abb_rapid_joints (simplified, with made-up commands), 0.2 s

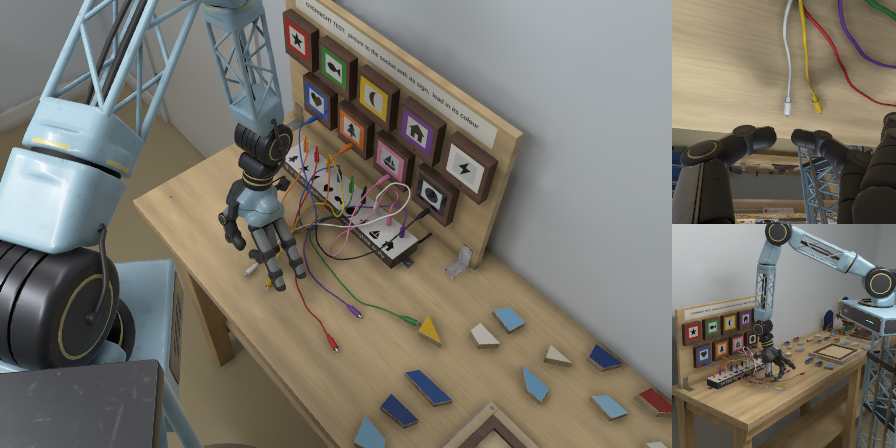R joints 23 62 -4 115 20 24 92, 460 -174 64, -27 22 -94, -73 -68 4, 17, tips 0 -21 158, 30 125 157, 0 19 160, -30 125 157. Torso joints 821. Base. Camera -302 -284 1156, 60 -6 -80, -10 -99 0
MoveAbsJ [23.1,61.6,-3.7,115.3,20.5,24.4,91.6], v10, fine, tool0;
g_MoveTo 17.2;
Set_thumb [0.0,-21.5,157.9];
Set_index [30.3,124.7,156.8];
Set_middle [0.0,19.0,159.9];
Set_ring [-30.3,124.8,156.6];
Set_torso [821.2];
Set_base [0.0,0.0,0.0];

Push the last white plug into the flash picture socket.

MoveAbsJ [23.1,61.9,-3.7,115.0,20.6,24.1,91.6], v20, fine, tool0;
Set_thumb [0.0,-21.9,157.5];
Set_index [30.3,124.7,157.1];
Set_middle [0.0,19.1,159.8];
Set_ring [-30.3,124.3,156.4];
Set_base [-0.1,0.0,0.0];
